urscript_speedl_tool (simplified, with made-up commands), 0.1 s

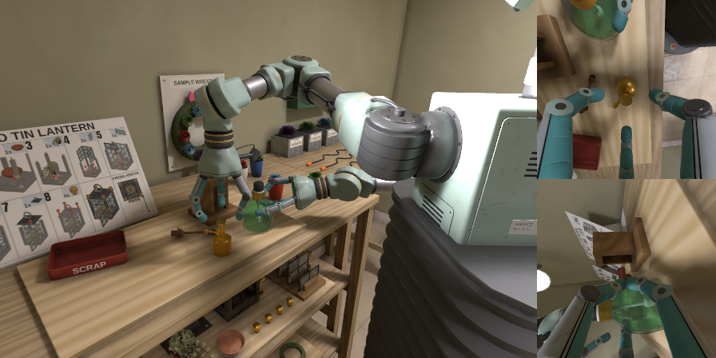R -12 374 792, -98 21 -2, 19 85 -50, 49, tips 0 -8 147, 9 3 147, -69 39 148. L -97 329 636, 0 100 0, 93 0 -38, 72, tips 0 44 147, 38 -22 147, -38 -22 147. Base. Camera 450, 1 37 93, 100 -2 0

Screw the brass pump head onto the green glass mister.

right: speedl(in_tool([0.000, -0.001, -0.003, 0.00, 0.00, 0.00]), a=5)
right: rq_move(194)
right: set_thumb([0.000, 0.000, 0.000])
right: set_index([0.000, 0.000, 0.000])
right: set_middle([0.000, 0.000, 0.000])
left: speedl(in_tool([0.000, 0.001, 0.140, -0.01, -0.01, 0.09]), a=5)
left: rq_move(145)
left: set_thumb([0.000, 0.000, 0.000])
left: set_index([0.000, 0.000, 0.000])
left: set_middle([0.000, 0.000, 0.000])
set_base([0.000, 0.000, 0.00])
